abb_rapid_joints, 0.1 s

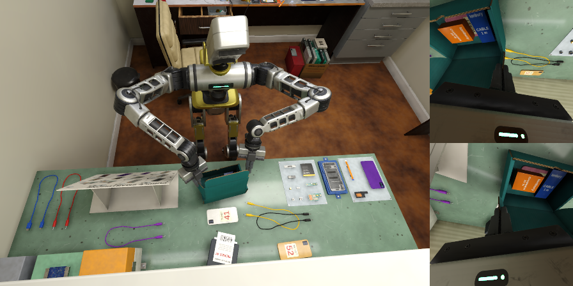R joints 121 35 -123 97 -77 58 23, 528 -143 168, 31 13 -94, -54 84 -6, 2. L joints 111 35 -107 115 -109 68 70, 488 89 167, 53 -9 -84, 24 97 5, 2. Torso joints 376. Base. Camera 797 -118 1056, -46 7 -89, 10 99 3
T_ROB_R: MoveAbsJ [121.1,34.7,-122.5,96.5,-76.7,57.8,22.6], vmax, fine, tool0;
T_ROB_R: g_MoveTo 2.1;
T_ROB_L: MoveAbsJ [110.5,35.2,-106.8,115.1,-109.0,68.2,70.5], vmax, fine, tool0;
T_ROB_L: g_MoveTo 2.1;
Set_torso [376.1];
Set_base [0.0,0.0,0.0];

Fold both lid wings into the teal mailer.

T_ROB_R: MoveAbsJ [123.2,33.8,-125.1,100.9,-81.1,54.8,38.0], vmax, fine, tool0;
T_ROB_R: g_MoveTo 3.8;
T_ROB_L: MoveAbsJ [110.0,31.1,-106.8,115.8,-112.7,73.1,84.3], vmax, fine, tool0;
T_ROB_L: g_MoveTo 3.8;
Set_base [-0.1,0.0,0.0];
